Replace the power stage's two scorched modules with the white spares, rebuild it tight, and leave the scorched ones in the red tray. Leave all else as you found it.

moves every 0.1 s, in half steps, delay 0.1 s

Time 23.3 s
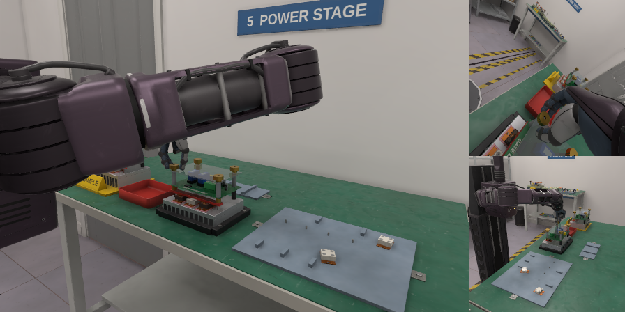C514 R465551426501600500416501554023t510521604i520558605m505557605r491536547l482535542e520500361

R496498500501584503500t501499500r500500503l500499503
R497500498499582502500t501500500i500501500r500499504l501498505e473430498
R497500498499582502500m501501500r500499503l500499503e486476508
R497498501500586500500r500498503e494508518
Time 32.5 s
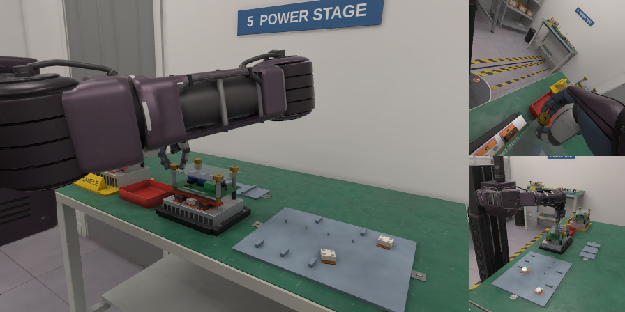C514 R465551426501600499408501539022t511522604i520558605m505556605r491536547l482535543e518503364

R496498500502592501500
R496498500502584501500t500499500m500501500r500499502l500500501
R497498498501582503500t501499500i500501500m500502500r500498503l500499503e476438497
R497498498499582502500r500499502l501498503e491488507
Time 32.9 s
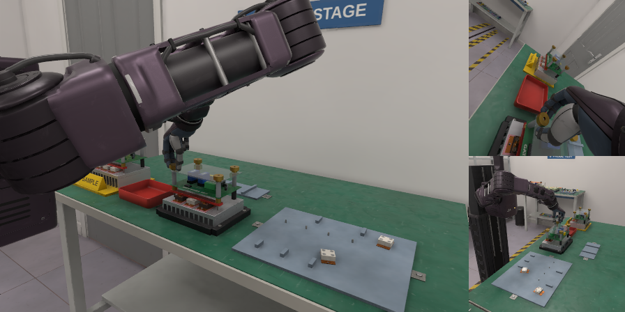C514 R465551426501600500448500585023t511522604i520557605m505557605r492536548l482535543e517486357

R497500501499588502500t501499500r500499505l501499504e495514520
R498500503502602501500
R498498503503614499500m501500500r500499504l500500502e449478556
R495498501501622498500r500500502l500500501e414450567
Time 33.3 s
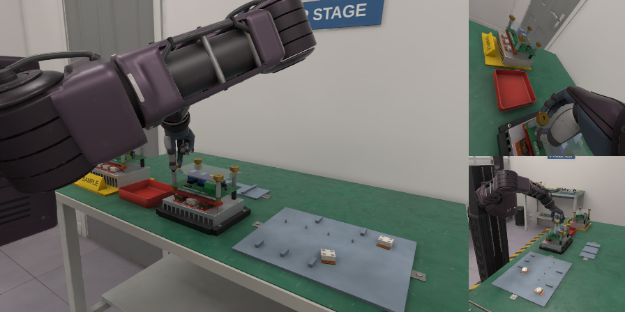C514 R465551425500600499498501600025t512521604i520558605m505558605r492534553l482533547e515485361

R495498501500624500500r500500502l500500501e377420567
R497498501500626500500l500500501e358416560
R500496500501626498500t500503500i500496500m500495500l500500502e369446553
R500498500499626497500e396486550
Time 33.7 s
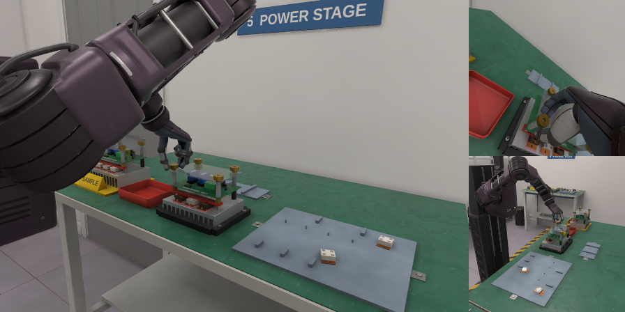C514 R465551426499600500579500562024t512521604i520558605m506558605r492534555l482533549e494472373

R498500499498616499500t500503500i500496500m500495500e408498541
R497500501500576500500t500499500i500500501m499500500
R497498501500524500500t501505499i500499499m500498499r500500499l501500499
R500500500499458502500t502513497i499495498m500495498r500500497l501500498e539504488
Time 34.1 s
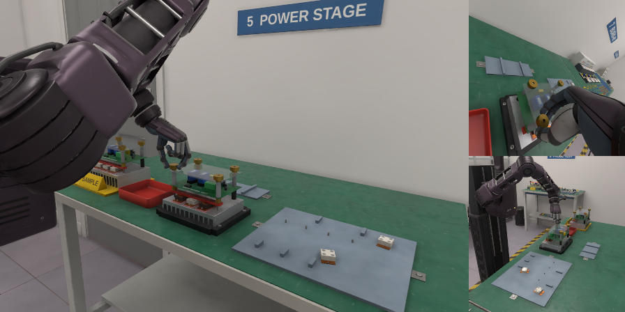C514 R465550426500600501600500502019t512522604i520555606m505554605r492534556l482533550e477470381

R501500498500408500500t502514496i499494498m500494497
R501500498500380500500l500500498e574486453
R500498500500374500500t501515495i499495499m499495498r500500498l500500498e584494445
R500498500500374500500t500517494i499493498m500494498r500500498e610526440
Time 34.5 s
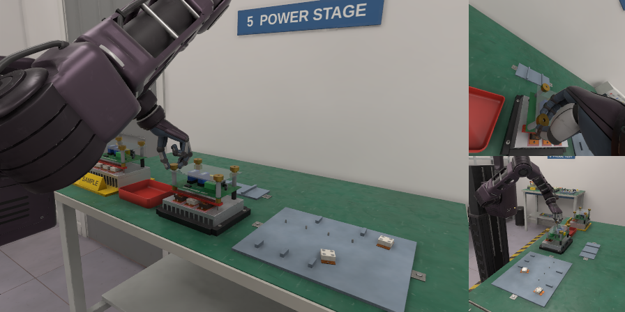C514 R465551426500600500582500558015t514525604i519553605m505551604r492534553l482533548e486469376

R500500500500376500500r500500498l501500498
R500500500500376500500t499518494i499490497m500492497r500500498
R498500499500380500500r500500498l500500498e567520442
R498500499500396500500r500500498
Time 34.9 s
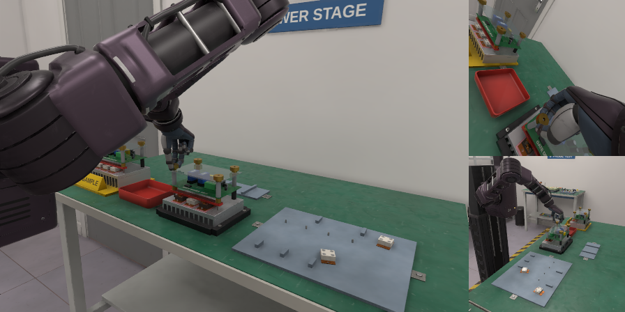C514 R465551426500600499523501597014t514526604i520553605m505551604r492534551l483533546e505474364

R498500499502414501500
R497500501502424501500r500501498l500501499e520516486
R499500502500426500500
R499500502500426500500
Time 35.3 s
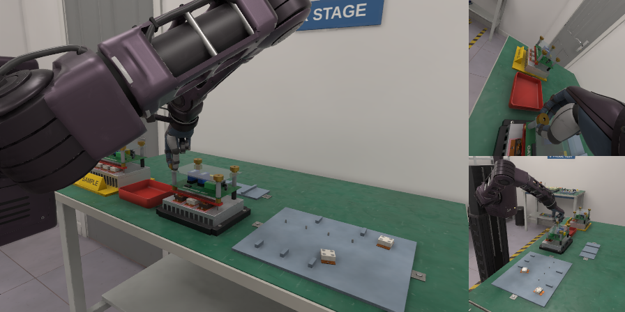C514 R465551426500600500456500590014t513526604i520553605m505552605r492534548l482534544e512476358

R498500499500424500500
R498500499500416500500
R498500499500400500500
R498500499500382500500e482580559
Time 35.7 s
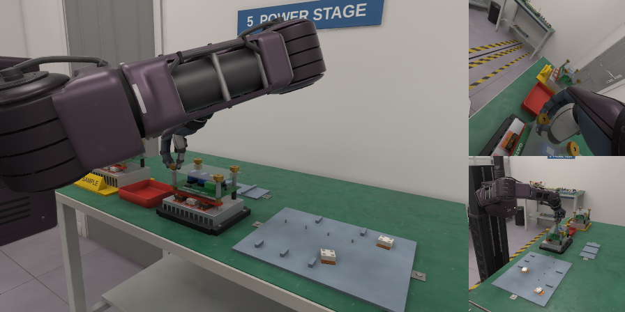C514 R465550426501600500421501561014t513526604i520553605m505552605r492534548l482534544e519492359

R498500499500374500500e456550574
R497500498500394500500e450516565
R498500496500440500500e470510536
Re491518511
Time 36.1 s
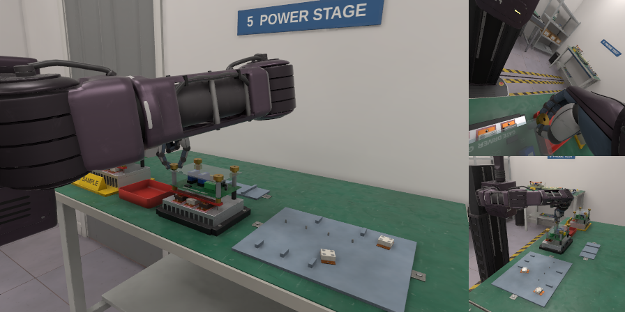C514 R465550426499600500401499484014t512526604i520553605m505552605r492534548l482534544e513503371

R499500497501496498500t500510497i499494498m500495498r500501500e502524501
R499500497501498498500t501501500i500499500m500499500r500500499e501516503
R498500499501518498500t501498500i500502500m500502500r500499500e512502488
R498500499499564497500t501497500i500504500m500504500r500499500
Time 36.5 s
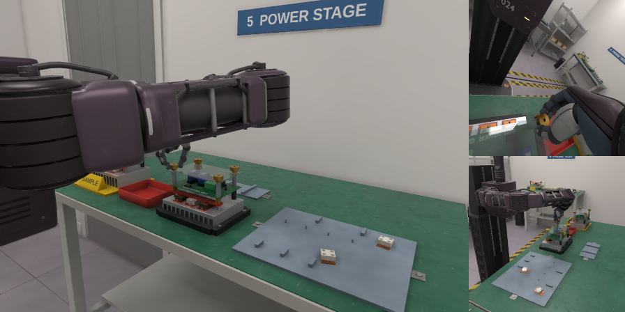C514 R465550426499600500402499479016t512524604i520553605m505553605r492535547l482534544e512507373

R501500498501604498500t500498500i500504500e549470433
R499498497500620500500
R498498499502616501500t500499500e524426440
R497498501502602501500
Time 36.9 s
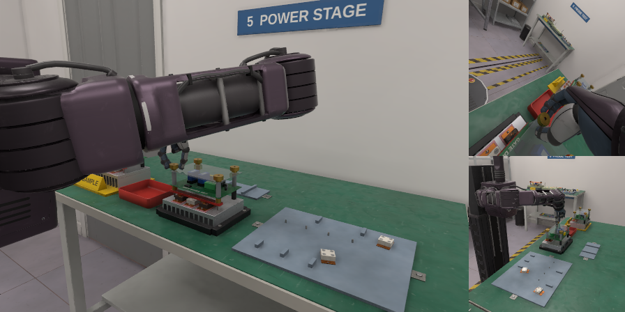C514 R465551426501600499406501535022t512522604i520557605m505557605r492534548l482534544e519502363

R496498500502590501500m500501500r500500501l500500501
R496498500502584501500t500499500r500501504l501498502
R495498497500582500500i500501500r500500504l500499504e478452501
R497498498500582500500m500501500e497502510
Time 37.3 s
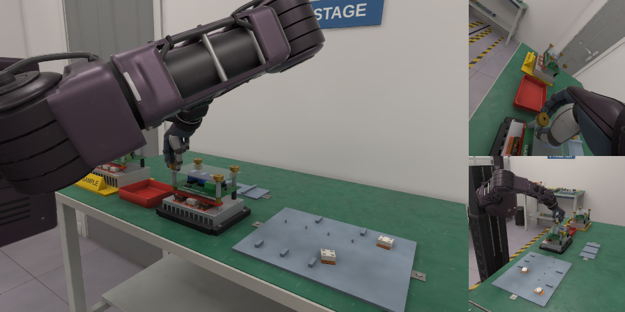C514 R465551426501600500446500584023t512522604i520558605m505557605r492534549l482534545e517485357

R499498502502590501500r500500502l500500502
R500498504502606501500l500500501
R496500502502618501500r500500502l500500501e438472561
R495500501500622500500l500500501e408446569
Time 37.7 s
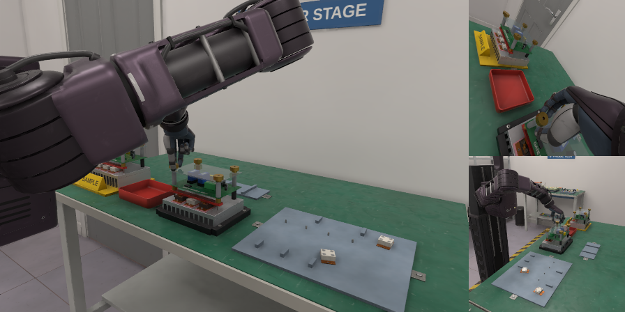C514 R465550426500600500514500599025t512521604i520558605m505558605r492534553l482533548e514484362

R496500500500624500500r499500502l500500501e377424567
R497498501498624499500l501500502e355418556
R500498500501626498500t501504500i500495500m500495500
R500496500501626498500r500500501e395488547
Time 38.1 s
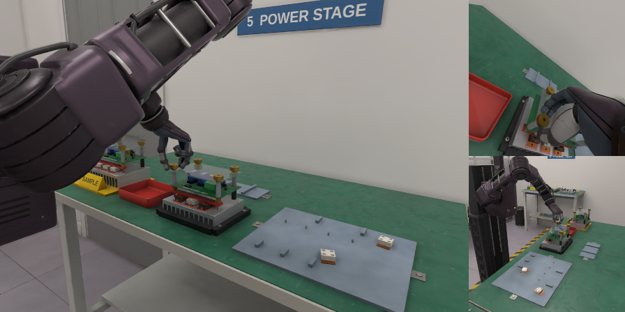C514 R465551426499600500576501565025t512521604i520558605m505558605r491534555l482533549e493472374

R498500499500606500500i500495500m500495500e416498536
R497498501500562500500t501500500i500499500m500499500
R497500501498504499500t501507498i500498499m500498498r500500499l500500499
R500500500497442501500t502514496i499495498m500495497r500500497l500500498e553508485
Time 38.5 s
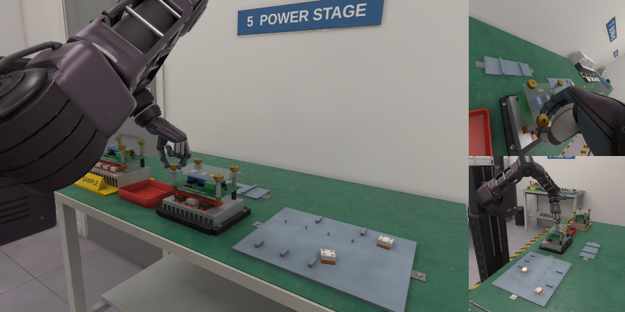C514 R465550426500600501600500502018t512523604i520554605m505553605r491534556l482533550e476470381

R501500498500398500500t501516495i499493498m500493497e571492463
R501498498502380501500t501516495i499493498r500500498l501500498
R501498498500376500500t501518494m500493497r500500498l501500498e592502443
R500498500500374500500i499492497r500500498e615532440
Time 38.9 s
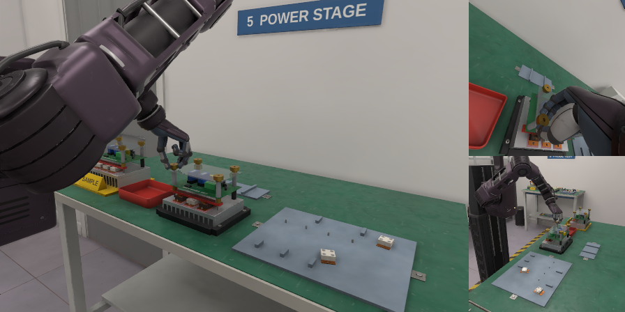C514 R465550426500600500578500563014t513525604i520553605m505551604r492534553l482533548e487469375

R500500500500376500500t500518494i499490497m499492497r500500498l500500498
R500500500500376500500r500500498l500500498
R498500499500384500500r500500498e559516444
R498500499500402500500r500500498l500501498
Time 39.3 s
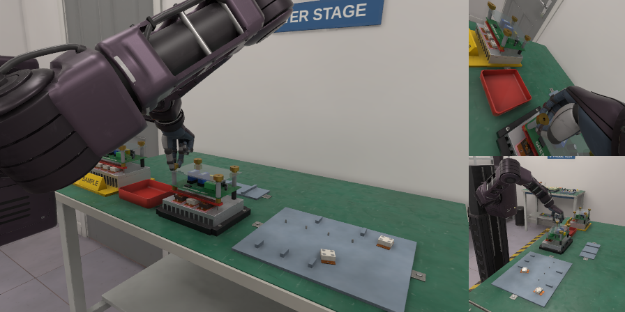C514 R465551426500600499506501600013t513526604i520553605m505551604r492534550l482533545e507475364

R498500499500420500500
R497500501500426500500e526526487
R499498502502426501500t499517494i498489496r500501499l500501499
R499500502499426502500
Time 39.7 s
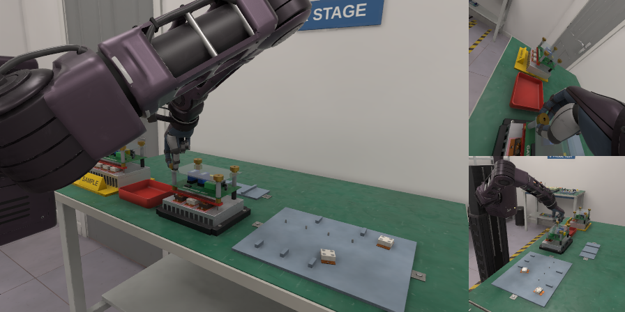C514 R465550426501600500452501588013t513526604i520553605m504551604r492534549l482534544e512476358

R500500500500424500500t499514496i498491497m501494498r500501499
R498500499500410500500t500512496r500501499
R498500499500394500500t500515495m500493497
R498500499500380500500t501517494i498489496m499491496r500501499e473568561
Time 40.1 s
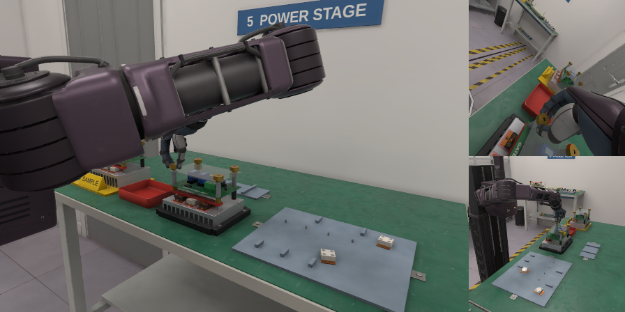C514 R465550426501600500418501557014t512526604i520553605m505552605r492535548l482535543e519494359

R498500499500378500500e451532571
R498500499500408500500
R498500499500454500500e474496529
Rm500492497
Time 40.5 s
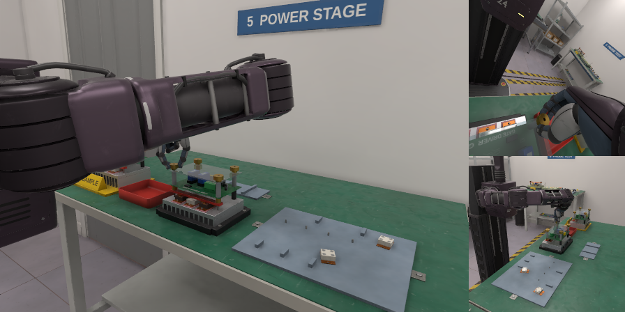C514 R465550426500600500401500485013t512526604i519553605m504552605r492536547l482535543e512503371

Rt500511497i500492498m501495498
Rt501514495i499491497m501493497
Rt501517494i499489497m500492497
Rm499491496e504512498
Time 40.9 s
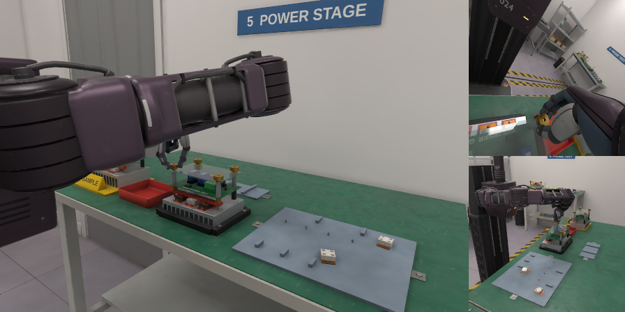C514 R465550426499600500402499480014t511526604i520553605m505552605r492536547l482535543e511502372

Re504526500
Rt501511497i499493498m500494498e504528500
R499500497501498498500t501503500i500499500m501499500
R498500499501510498500t501498500i500502500m501502500
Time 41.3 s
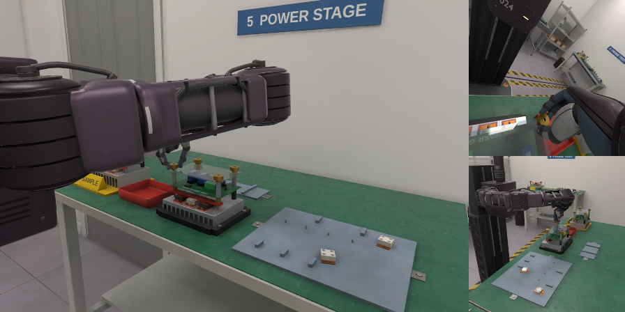C514 R465550426500600500402500480014t510526604i520553605m505552605r492536547l482535543e512506373

R498500499500552500500t500497500i500504500m500503500
R500500500500596500500t500496500i500504500m500504500
R499498497500620500500e547456428
R497498498500618500500t500499500
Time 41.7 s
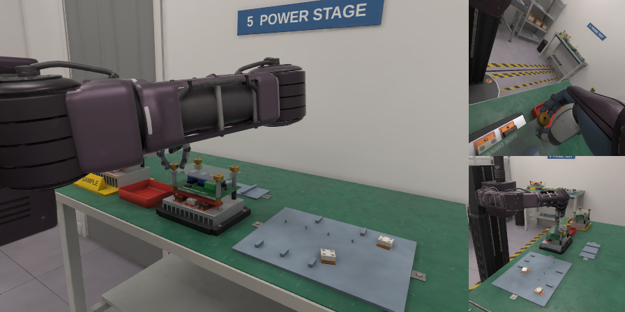C514 R465551426501600500402501521022t511522604i520557606m505557605r492536547l482535543e516505367

R496498500502604501500e509416454
R496498500502590501500t501500500m500501500r500500501l500500501
R497498498502584501500t501499500i499501500r500499503
R495498497499582502500l500498504e472436500
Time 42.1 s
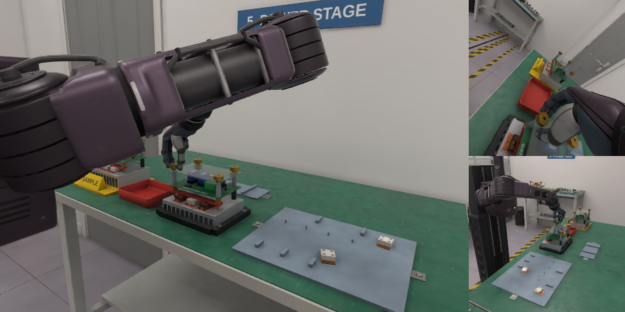C514 R465551426501600500432501574023t511521604i520558606m505557605r492536547l482535543e519491358

R497498498499582502500t501499500r500499505l500499503e488486509
R499498502500588500500l501498503
R501498503502604501500l501499502
R496498502503616499500r500500502l501499502e448480557
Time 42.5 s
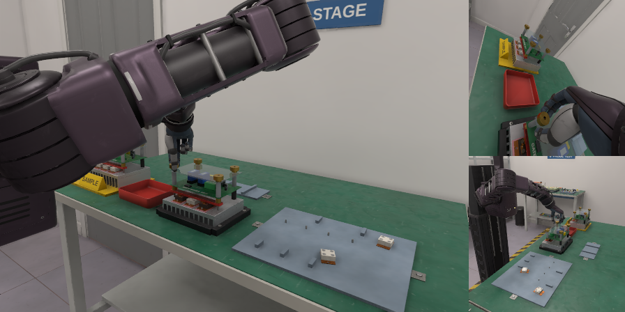C514 R465551425500600499490501600025t512520604i519558606m505558605r492534553l482533547e516484359

R494498503501622498500e415456568
R495498501501624498500r500500502l500500501e383432568
R497500501500626500500e356418559
R500498500501626498500t500504501i500494500m500495500l500501501e369446553
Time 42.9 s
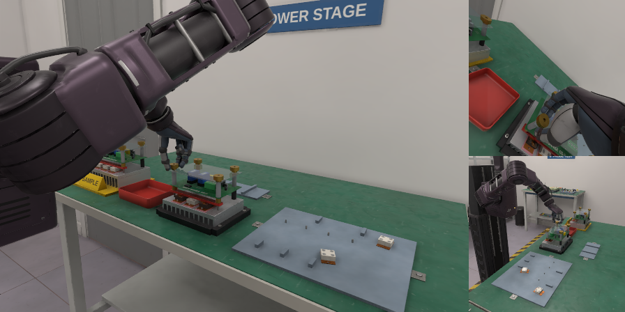C514 R465551426500600500565500576025t512520604i519558606m505558605r492534555l482532549e501477370

R500496500501626498500e393484551
R498500499498612499500t500505500i500494500m500495500e411498540
R497500501499570502500t501503499i500498499m500499499
R497500501500518500500t502510497i500496498m500497498r500500499l500500499
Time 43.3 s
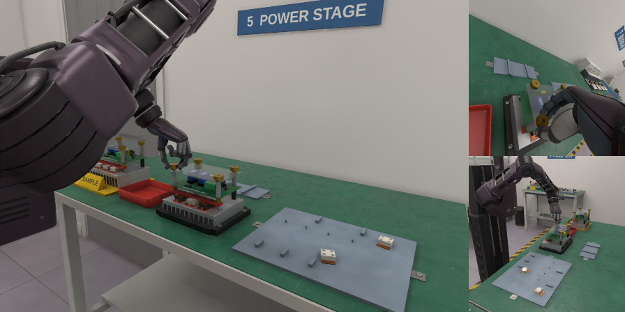C514 R465550426500600500600500508017t511523605i520552606m505553605r492534555l482533550e479470380

R500500500500452500500t503514496i499494498m500495498r500500497l500500498e542508488
R501500498500406500500i499494498e566494467
R501498498500382500500t502513496i499494498l501500498
R500498500500376500500t501516495i499493498m500496498r500500498l501501498
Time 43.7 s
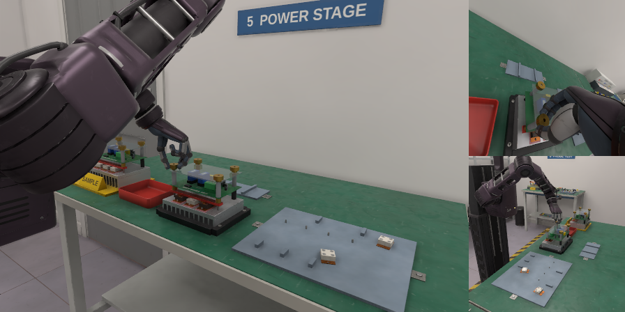C514 R465551426500600500595500532015t512524604i520552605m505551604r492534553l482533548e483470378

R497500501500374500500t500518494i499491497m499495498r500500498e612526441
R498500499500376500500t500519493m499494497r500500498l500500498
R500500500500376500500r499500498l500500498
R498500499500382500500t501519493i498488496m500492497r499500498
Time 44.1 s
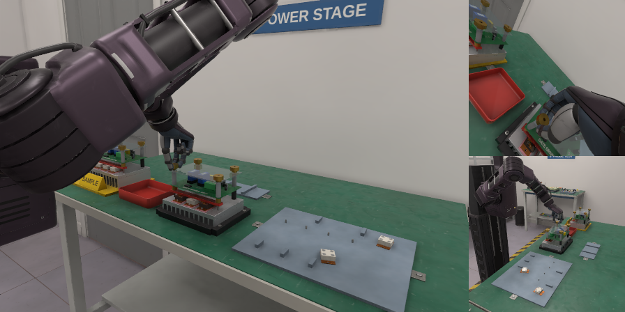C514 R465551426500600500530500595013t512526604i520553605m505551604r492534550l483534546e502473367

R498498499500400500500r500500498l500500498
R498500499500416500500
R497500501500426500500
R499498502500426500500t501518494r500501499l500501499
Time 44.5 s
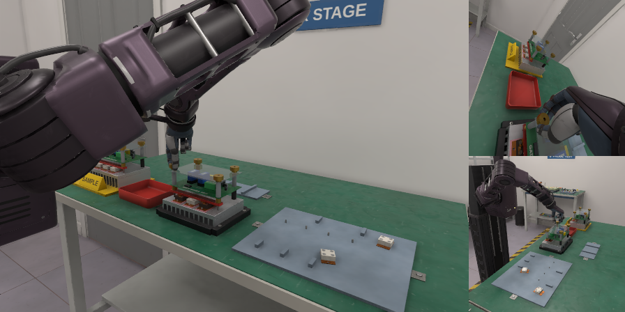C514 R465551426501600500471500596013t512527604i520553605m505552605r492534548l482534544e511476359

R499498502500428500500
R500500500500426500500t500513496i499491497m500494498
R498500499500414500500t500512496m500495498r499501499l500501500
R498500499498396499500t500513496
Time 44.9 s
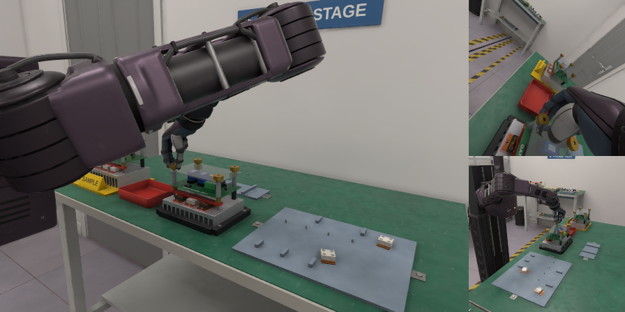C514 R465550426501600500430500571013t511526604i520553605m505551605r492535547l482535543e518488358

R498500499498382499500i498490497m500494497e478578561
R498500499500376500500m500493497e455544573
R498500499502400501500t501514496e453510560
R499500497500444500500i499489496
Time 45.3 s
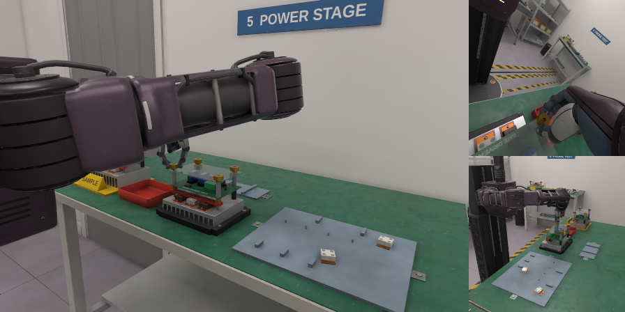C514 R465550426500600500400500495014t511526604i520553605m505552605r491536547l482535543e515503368

R499498497t500512496i499491497m500494498
Rt500509497i499493497m500496498
R499500497500500500500t501510497i499493498m500495498
Rt502512497i499492498m500494498
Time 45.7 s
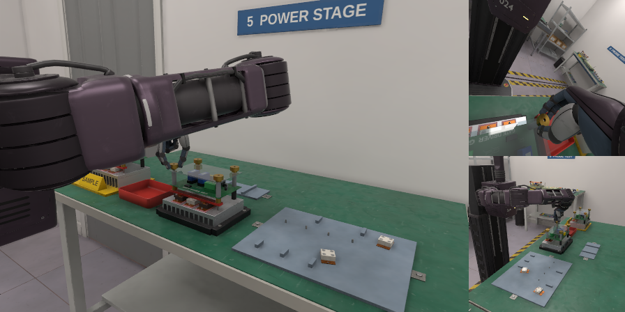C514 R465550426500600500402500480014t510526604i520552605m505552605r491536547l482535543e511503373

Rt502518494i498489496m500491496
R499498497501500498500i498489496
Rt503516495i498490497m500492497e503508499
Re503522502
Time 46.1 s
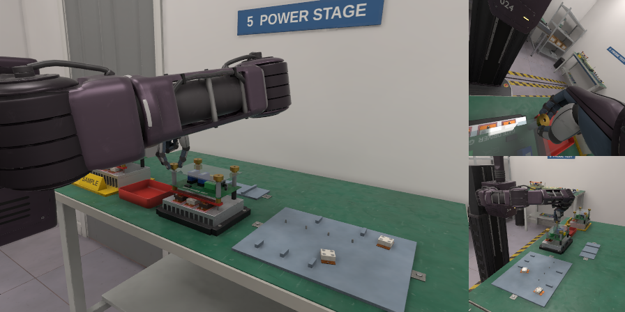C514 R465550426499600500402499480013t509526604i520552605m505552605r491536547l482535543e511503373

Rt503512497i499493498m500494498e504528500
R501500498501500498500t501504499i500497499m500498499
R500500500501506498500t500499500i500501500m500501500
R500500500501544498500t499497500i500503500m500503500
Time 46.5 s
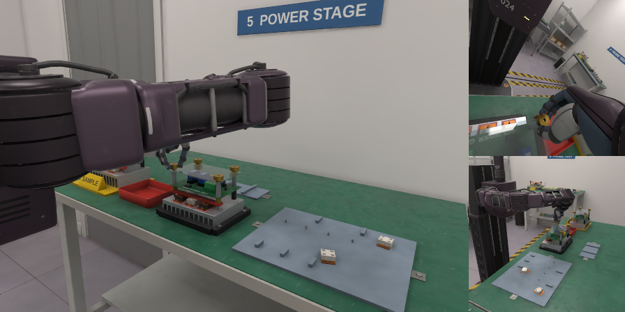C514 R465550426499600500402499479015t510525604i520553606m505553605r491536547l482535543e512507373

R499500497499588497500t499496500i500504500m500504500e545474440
R499500497500616500500
R498498499502622501500t500498500
R497498501502610501500i499501499e513420450
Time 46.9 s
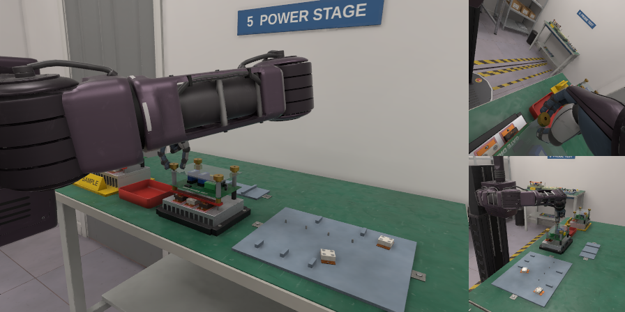C514 R465551426501600499404501526023t509522604i521557606m505557605r491536547l482535543e518503364

R496496500502594501500
R494498499502584501500
R495498497500582500500e473432495
R497500498499580502500t502499500r500500502l500498502e485478505
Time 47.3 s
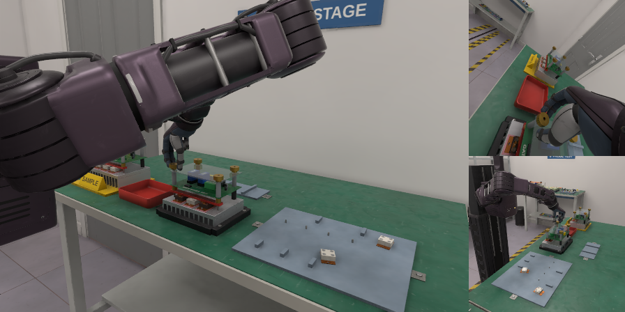C514 R465551426501600500447500585024t509521604i520558605m505557605r491536547l482535543e518487357

R497498501500582500500t503499500m500501500r500499503l500499502e495510516
R498498503502596501500i500501501r500499506l501498505
R498498503502612501500t502500500r500499505l500500503e455484552
R495498501502622501500r500500503l500500502e422456565
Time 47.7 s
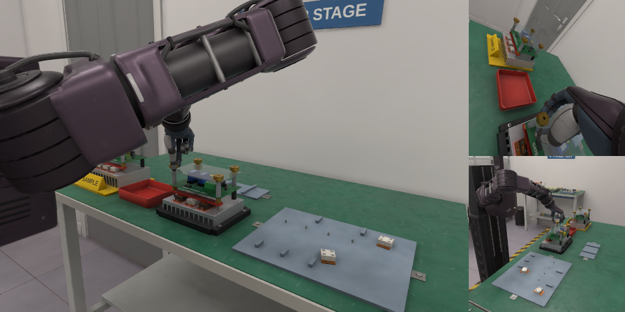C514 R465550425500600499494501600025t511520604i520558605m505558605r491535550l482534545e515484360

R496498500501624498500r500500502l500500501e392434569
R497500501499626497500l501500501e363420563
R500500500500624500500t500504500i500494500m500495500r500499502l501499502e368442554
R500498500500626500500
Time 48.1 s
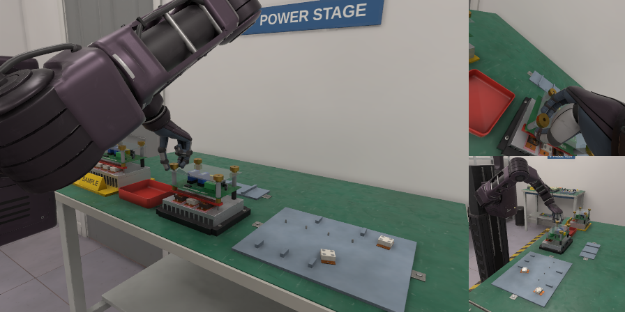C514 R465551426500600500576500565025t512520604i520558606m505558605r491534554l482533548e496474372

R498498499500620500500t500504500i500494499m500495500e403494542
R498500499498584499500t501500500i500498500m500499500l500500501e423492529
Rt502507499i500496499m500498499r500500499l500501500
R498500499498470499500t503515496i499493498m499495497r500500497l501500498e525504494
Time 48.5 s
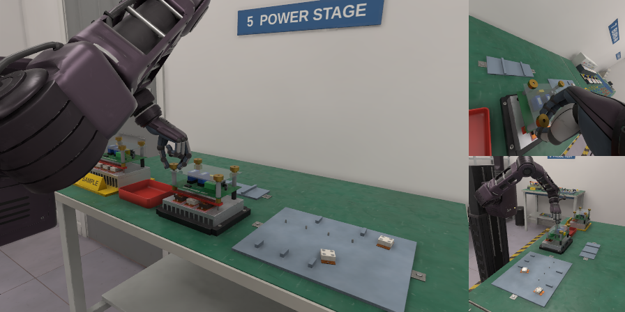C514 R465550426500600500600500503018t512522604i520553606m505553605r491534555l482533550e477470380

R500500500500416500500t501514496m499494497l501500498
R501498498502386501500t500514496i499492498m500493498l501500498
R501498498500376500500t500516495i499491497m500493498r500500498l501500498
R498498499500376500500t500518494i499491497m500492497r500500498e611526442
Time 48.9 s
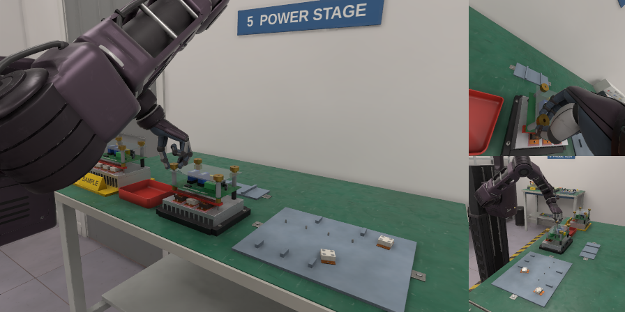C514 R465550426500600500584500554015t513524604i520551605m505552605r491533553l482533547e485469376

R498500499500376500500t500520493i498490496r500500498l500500498e623550438
R501500498500376500500t499518494r500500498l500500498
R499500497500378500500t499517494i498491497r500500498
R499500497500390500500t499516495r500501498l500501498e550514451
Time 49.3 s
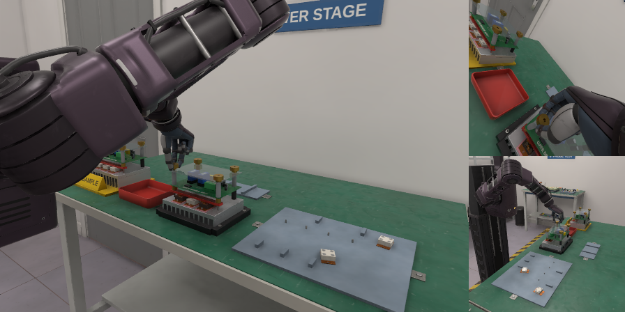C514 R465550426500600500516500599014t513525604i520551605m505552605r492533550l482533545e506476365

R501500498500408500500t499515495i499491497m500492497
R501498498500418500500t499514496m500492497r500501499e523516481
R500500500500422500500t499513496r500501499l500501499
R500500500501422503500t499512496i498492497m499492497
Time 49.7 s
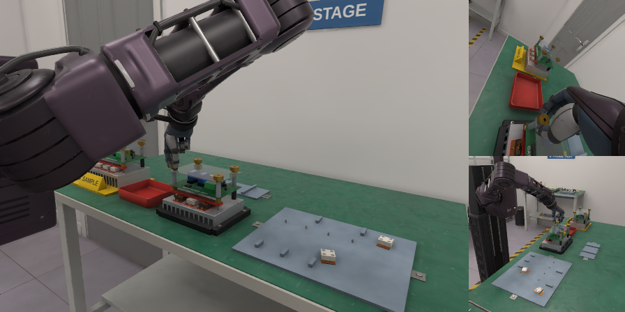C514 R465550426501600500455501590014t512525604i521551605m506553605r492534548l482534543e513478358

R500500500500420500500m499493497r500501499
R500500500500410500500t499512496
R500500500500392500500r500501499
R500500500499380502500t499514496i498490497m500491497e477572558
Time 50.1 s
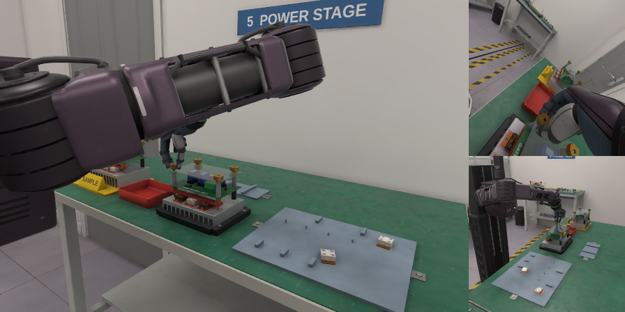C514 R465550426501600500419501559014t512525604i520552605m505553605r492535547l482535543e519494359

R500500500499376502500t500515495m500490496e453538572
R500496500499404502500t501516494i498490496m500489495e452508562
R497494501499448502500t501515495e468488535
Rt501514496i498491497m499490496
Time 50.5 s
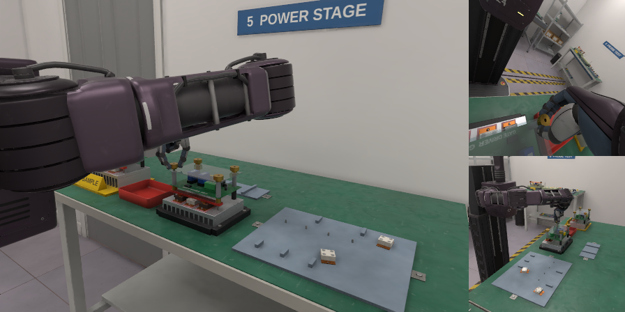C514 R465550426500600501401500487014t510526604i520551605m506553605r492536547l482535543e513503371

R500496500
Rt502513496i499493498m499491497
Rt502511497m500492497
Rt502512496
